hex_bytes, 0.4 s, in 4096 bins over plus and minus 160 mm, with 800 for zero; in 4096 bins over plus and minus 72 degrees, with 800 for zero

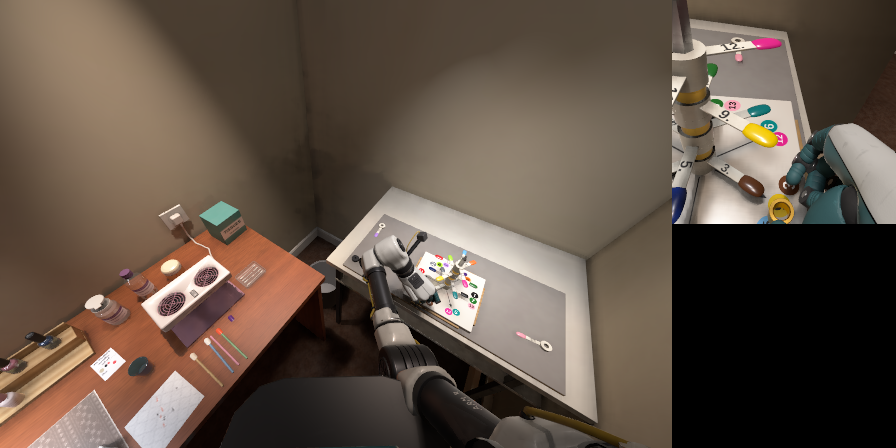R 294 690 362, 36 91 22, 52 0 -85, 19, tips 16 23 107, 17 70 108, 6 43 75, -10 40 66, -21 39 60. Base. Camera 1516, 0 72 70, 100 0 0

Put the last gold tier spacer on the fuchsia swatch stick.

7B98078AB7EE7F7807D417FF8197F98027FA7F38037FF7F17FA80080380080080C800800800
